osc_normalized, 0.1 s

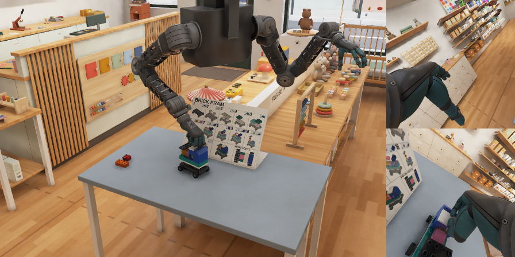R 211 -264 134, 1 1 -100, 96 29 1, 0, tips 17 36 104, 19 58 106, 6 43 71, -10 41 63. L 449 437 466, 34 -1 -94, -94 0 -34, 96, tips 15 12 123, 21 -106 124, 4 -106 125, -13 -107 122. Base. Camera 1546 -1054 959, -78 45 -42, 51 86 -2

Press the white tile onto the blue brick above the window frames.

[0.000, -0.001, 0.007, 0.000, 0.007, 0.006, 1.00, 0.000, 0.000, 0.000, 0.000, 0.000, 0.000, 0.000, 0.000, -0.006, 0.000, 0.000, 0.000, 0.000, 0.000, 0.000, 0.000, 0.000, 0.000, -1.00, 0.000, 0.000, 0.000, 0.000, 0.000, 0.000, 0.000, 0.000, 0.000, 0.000, 0.000, 0.000, 0.000, 0.000, 0.000]
